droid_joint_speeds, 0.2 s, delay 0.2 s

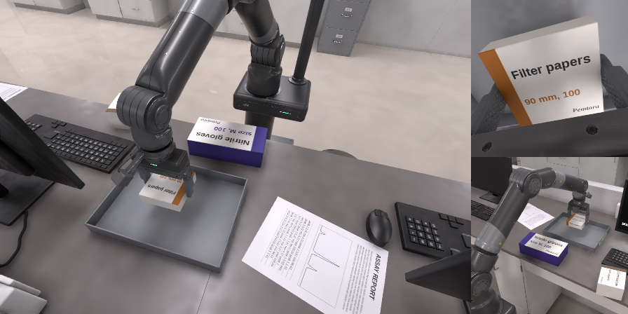R joints 8 43 -1 73 1 63 -10, 737 -104 92, 1 0 -100, 2 -100 0, 99. Camera 1010 130 557, -66 -17 -73, -28 96 3

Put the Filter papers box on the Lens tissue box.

[0.30, -0.27, 0.00, 0.42, 0.00, -0.13, -0.41, 0.19]
